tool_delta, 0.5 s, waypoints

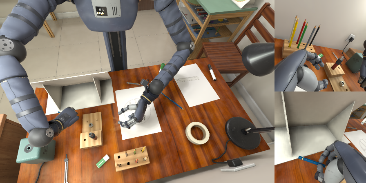R -335 662 230, -30 94 17, 52 0 86, 0, tips 17 35 106, 19 53 108, 7 44 67, -10 41 59, -22 40 54. L -60 605 210, -89 43 -13, -14 0 99, 33, tips 15 -23 124, 24 -71 125, 6 -71 125, -10 -40 66, -21 -39 60. Base. Camera 708, 2 86 51, 100 -3 0

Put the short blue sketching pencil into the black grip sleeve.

R501491405497436502501t501503500i500498499m500500501r500500501l501500501 L500500500500500500501t500500500i500500500m500501500r500500501l500500501 B500500500
